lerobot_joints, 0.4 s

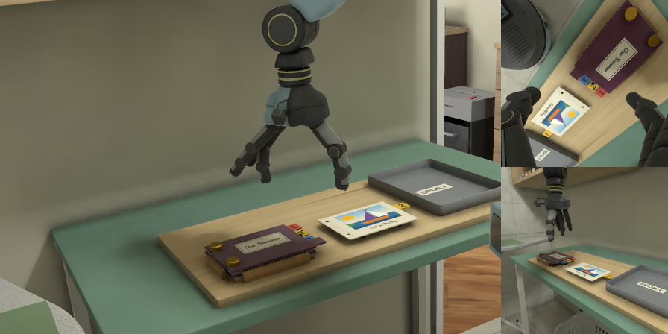R joints -42 24 13 109 -7 48 1, 426 482 178, 0 0 -100, 54 84 0, 132, tips 0 -79 176, 30 125 157, 0 76 178, -30 125 157. Torso joints 475. Camera -702 654 574, 95 -6 -31, -10 -99 -9
{"j1.pos": -42.5, "j2.pos": 23.8, "j3.pos": 12.6, "j4.pos": 109.3, "j5.pos": -6.8, "j6.pos": 47.8, "j7.pos": 1.3, "grip.pos": 86, "thumb_x.pos": 0.0, "thumb_y.pos": -79.3, "thumb_z.pos": 176.0, "index_x.pos": 30.3, "index_y.pos": 124.5, "index_z.pos": 156.9, "middle_x.pos": 0.0, "middle_y.pos": 75.7, "middle_z.pos": 178.0, "ring_x.pos": -30.3, "ring_y.pos": 124.5, "ring_z.pos": 156.9, "t1.pos": 474.8}

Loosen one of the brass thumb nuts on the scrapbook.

{"j1.pos": -52.4, "j2.pos": 25.1, "j3.pos": 4.1, "j4.pos": 106.3, "j5.pos": -2.4, "j6.pos": 48.8, "j7.pos": 40.7, "grip.pos": 69, "thumb_x.pos": 0.0, "thumb_y.pos": -68.2, "thumb_z.pos": 176.2, "index_x.pos": 30.3, "index_y.pos": 124.3, "index_z.pos": 157.3, "middle_x.pos": 0.0, "middle_y.pos": 58.7, "middle_z.pos": 178.1, "ring_x.pos": -30.3, "ring_y.pos": 124.2, "ring_z.pos": 157.3, "t1.pos": 474.8}
